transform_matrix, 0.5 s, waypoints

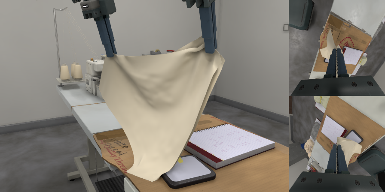R 636 -380 318, 42 28 -86, -77 -39 -50, 2. L 508 -134 296, 28 11 -95, 84 45 29, 3. Camera 293 -759 335, 44 87 -24, 89 -45 0
right matrix: 0.476 -0.770 0.425 0.636 -0.878 -0.391 0.275 -0.380 -0.046 -0.504 -0.862 0.318; gripper: 0.002
left matrix: -0.463 0.842 0.276 0.508 0.886 0.451 0.109 -0.134 -0.033 0.295 -0.955 0.296; gripper: 0.003

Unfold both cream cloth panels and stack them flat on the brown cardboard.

right matrix: 0.477 -0.769 0.425 0.636 -0.878 -0.392 0.275 -0.380 -0.045 -0.505 -0.862 0.317; gripper: 0.000
left matrix: -0.462 0.843 0.275 0.509 0.886 0.450 0.109 -0.132 -0.032 0.294 -0.955 0.297; gripper: 0.000
